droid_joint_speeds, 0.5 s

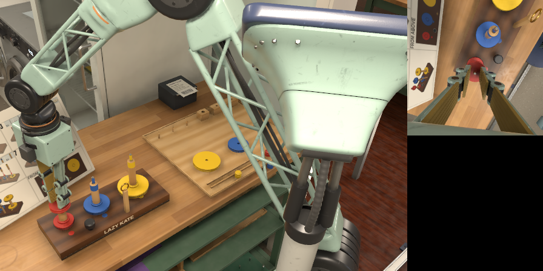R joints -31 27 109 0 44 105, 624 356 148, 0 0 -100, -96 -27 0, 23. Torso joints 22. Base. Camera -236 603 1012, 59 -52 -62, -64 -77 4

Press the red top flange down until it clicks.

[0.00, 0.03, 0.02, 0.00, -0.05, 0.00, 0.87, -0.001, 0.000, 0.000, 0.000]
